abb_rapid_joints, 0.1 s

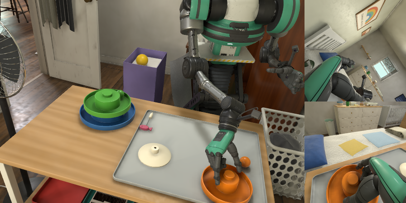R joints 41 -2 -13 63 155 59 -90, 711 -165 55, 49 29 -83, 51 -86 0, 57, tips 15 -2 124, 15 97 126, 6 43 74, -10 41 66, -21 39 59. L joints -25 14 -7 137 70 -10 35, 411 87 259, 46 -87 17, -88 -47 -4, 96, tips 15 12 123, 21 -106 124, 4 -106 125, -13 -107 122, -28 -104 102. Torso joints 272. Base. Camera 1243 -466 655, -84 7 -54, 4 100 7
T_ROB_R: MoveAbsJ [40.8,-2.0,-12.6,62.9,155.4,58.5,-90.1], vmax, fine, tool0;
T_ROB_R: g_MoveTo 57.2;
T_ROB_R: Set_thumb [15.4,-2.3,124.5];
T_ROB_R: Set_index [15.3,96.5,125.6];
T_ROB_R: Set_middle [6.0,43.3,73.9];
T_ROB_R: Set_ring [-9.6,40.6,65.7];
T_ROB_R: Set_little [-21.4,39.3,59.3];
T_ROB_L: MoveAbsJ [-25.5,14.0,-7.2,137.3,69.8,-10.0,34.5], vmax, fine, tool0;
T_ROB_L: g_MoveTo 96.0;
T_ROB_L: Set_thumb [15.0,12.0,123.1];
T_ROB_L: Set_index [21.1,-105.6,124.2];
T_ROB_L: Set_middle [4.0,-106.2,125.3];
T_ROB_L: Set_ring [-12.6,-106.9,121.5];
T_ROB_L: Set_little [-28.1,-104.4,102.2];
Set_torso [272.4];
Set_base [0.0,0.0,0.0];

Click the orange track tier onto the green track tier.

T_ROB_R: MoveAbsJ [40.9,-2.2,-12.6,61.0,154.8,56.8,-89.1], vmax, fine, tool0;
T_ROB_R: g_MoveTo 51.0;
T_ROB_R: Set_thumb [15.4,2.7,124.5];
T_ROB_R: Set_index [15.2,93.1,125.6];
T_ROB_R: Set_middle [6.0,43.3,74.0];
T_ROB_R: Set_ring [-9.7,40.5,65.4];
T_ROB_R: Set_little [-21.0,39.3,58.5];
